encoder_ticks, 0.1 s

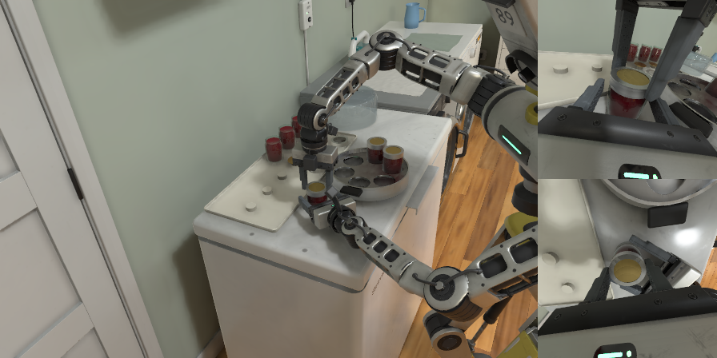R joints 113 45 -126 95 -75 70 159, 474 -256 932, 0 0 -100, -89 46 0, 59. L joints 48 -3 -78 65 -19 3 -114, 477 -261 898, 36 -93 -9, -93 -36 0, 77. Torso joints 403. Base. Camera 566 759 1619, 3 -84 -54, -99 3 -10
3336,2565,614,3126,1200,2850,3856,59,2597,2013,1159,2786,1827,2085,748,77,403,0,0,2048

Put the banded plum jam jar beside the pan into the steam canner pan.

3336,2565,614,3126,1200,2850,3861,49,2590,2012,1164,2791,1823,2074,744,92,403,0,0,2048
